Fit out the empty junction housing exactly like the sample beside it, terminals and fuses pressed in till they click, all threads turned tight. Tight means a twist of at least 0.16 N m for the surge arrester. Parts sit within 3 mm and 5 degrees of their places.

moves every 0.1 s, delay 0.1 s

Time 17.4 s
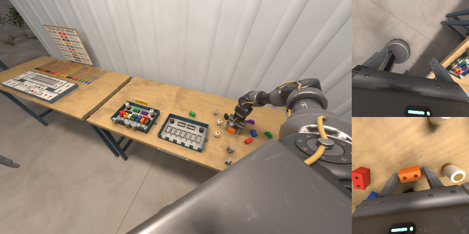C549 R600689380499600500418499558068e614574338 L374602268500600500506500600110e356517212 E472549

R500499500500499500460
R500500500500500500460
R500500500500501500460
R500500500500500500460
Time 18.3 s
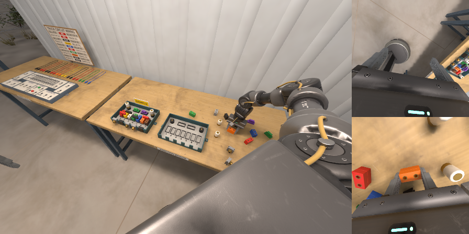C549 R600686380500600500418499557049e615572337 L374602268500600500506500600110e356517212 E472549

R486458496500508500500
R475468494499513500500
R467484493499517500500
R462496493499520500500
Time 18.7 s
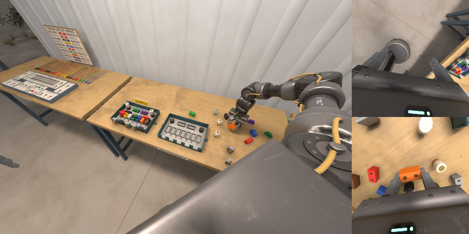C548 R593673379500600500426499567049e618566337 L374602268500600500506500600110e356516212 E472549

R461500493500521500500
R460500493500522500500
R461500492500521500500
R461499492500521500500
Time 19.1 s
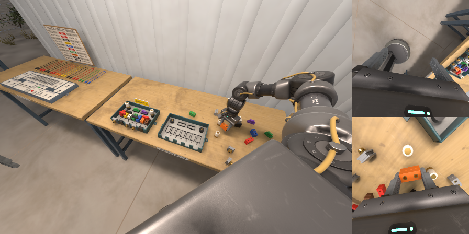C549 R578672375500600500449500586049e613568340 L374602268500600500506500600110e356516212 E472549

R462500492500521500500e480504514
R461500492499521500500
R461500492499521500500
R461500493500521500500
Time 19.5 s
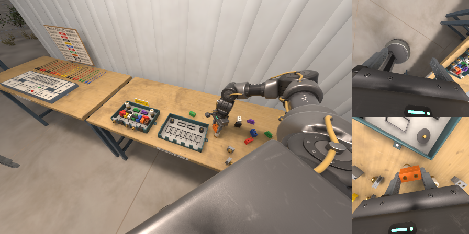C549 R563672372500600500475500597049e605570345 L374602268500600500506500600110e356516212 E472549

R461500492500521501500
R462500492500521501500
R462500492500521500500
R461500492500521500500
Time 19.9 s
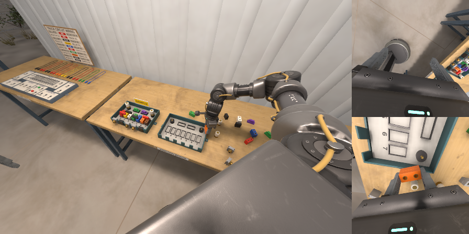C549 R548672369500600500503500600049e596573350 L374602268500600500506500600110e356516212 E472549

R462501492500521500500
R466508493500519500500e472510509
R472516494500515500500e473512507
R483521497500509500500
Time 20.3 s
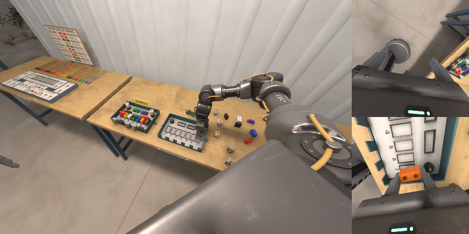C549 R534674366500600500530500595049e585577353 L374602268500600500506500600110e356516212 E472549

R492521499500505500500
R499515500
R500509499
hold
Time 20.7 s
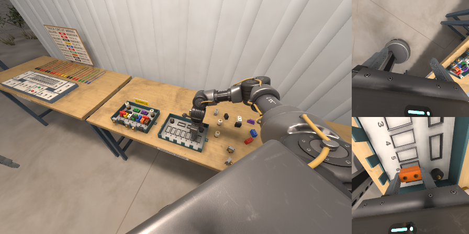C549 R530682365500600500536500593049e581581353 L374602268500600500506500600110e356516212 E472549

hold
hold
R500502500
R499505501
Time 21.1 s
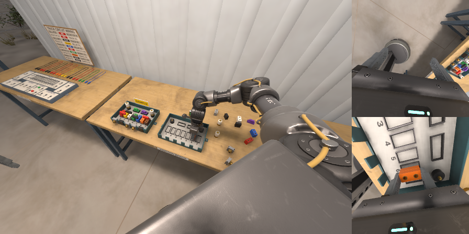C549 R530682365500600500536500593049e581582353 L374602268500600500506500600110e356516212 E472549

R499507501
R500508500
R500511500
R500514500
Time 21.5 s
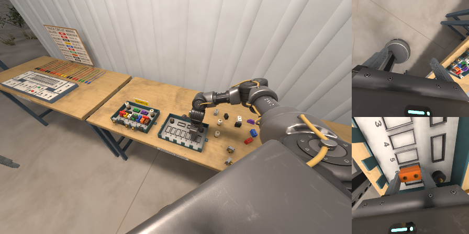C549 R530685365500600500536500593049e580584353 L374602268500600500506500600110e356516212 E472549

R500514500
R500515500
R500516500
hold
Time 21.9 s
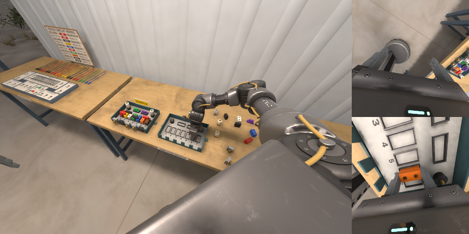C548 R530687367500600500536500593049e579585354 L374602268500600501506499600110e356517214 E472549

hold
hold
L500500504
R500511500
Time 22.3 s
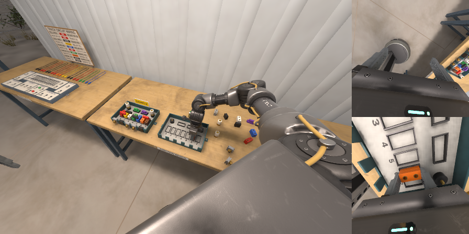C548 R530687367500600500536500593049e579585354 L374602268500600500506500600110e356517213 E472549

R500502500
R500498500
R500497500
hold
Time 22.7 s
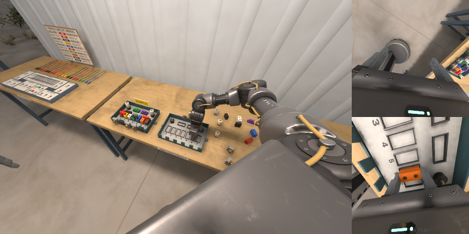C549 R530686365500600500536500593049e580584352 L374602268500600500506500600110e356516211 E472549

hold
hold
R499497500500500500510
hold
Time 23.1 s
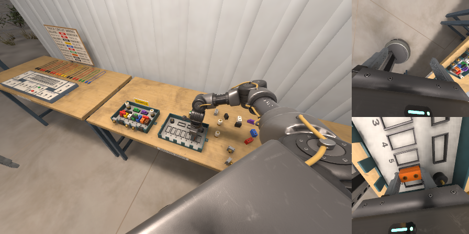C549 R530686365500600500536500593049e580584352 L374602268500600500506500600110e356516212 E472549

hold
hold
R501499499
R501492500
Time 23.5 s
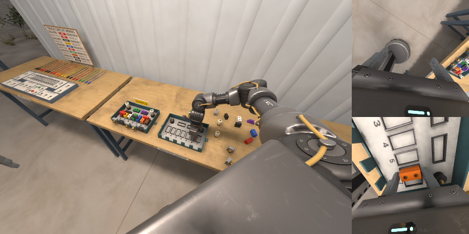C548 R530686366500600500536500593059e580584353 L374602268500600500506500600110e356517212 E472549

R504482501
R516476505500499501500
R531477508500498500472e528480496
R544485512500497500500e534481492
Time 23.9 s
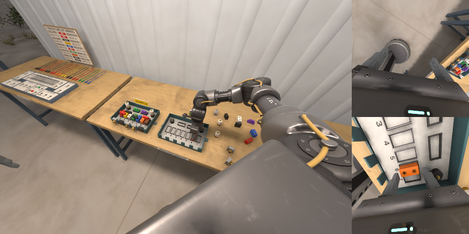C549 R534679367500600500535500594059e587579352 L374602268500600500506500600110e356517212 E472549

R551494515500497500500
R556500517500497500500
R556501517500497500500
R555500516500496500500
